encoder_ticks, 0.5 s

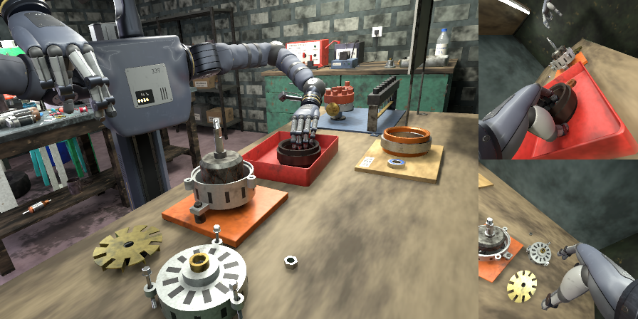R joints 127 64 -101 111 93 -73 34, 512 -258 274, 0 0 -100, 97 26 0, 94, tips 15 -8 124, 23 101 125, 6 101 125, -10 40 66, -21 39 60. L joints 107 91 -129 113 -32 36 96, 426 299 34, 19 -36 -91, -43 81 -41, 37, tips 15 -21 125, 21 -73 126, 4 -73 125, -12 -74 122, -27 -74 109. Torso joints 607. Camera 1002 -344 345, -75 55 -37, 62 78 -9
3493,2771,893,3312,3101,1213,2440,94,15,-8,124,23,101,125,6,101,125,-10,40,66,-21,39,60,3264,3087,585,3330,1689,2460,3139,37,15,-21,125,21,-73,126,4,-73,125,-12,-74,122,-27,-74,109,607

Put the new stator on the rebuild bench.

3493,2771,893,3312,3101,1213,2440,95,14,-9,124,23,101,125,7,102,126,-10,40,66,-21,39,60,3282,3109,638,3348,1629,2499,3235,44,15,-18,125,21,-76,126,4,-77,125,-12,-77,122,-28,-79,109,608
